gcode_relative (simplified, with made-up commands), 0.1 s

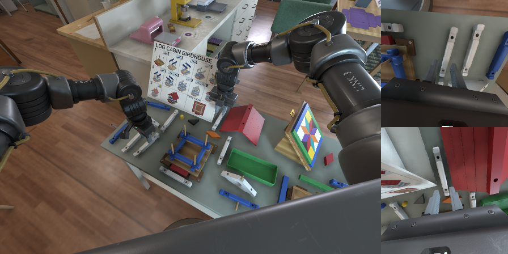R 604 -263 97, 0 0 -100, -66 -75 0, 25. L 545 95 73, 0 0 -100, 77 64 0, 30. Base. Head -12 54. Camera 121 -15 691, 58 -12 -81, -21 -98 0

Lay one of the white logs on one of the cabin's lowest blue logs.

T1 G91 G1 X0.3 Y0.4 Z-13.2
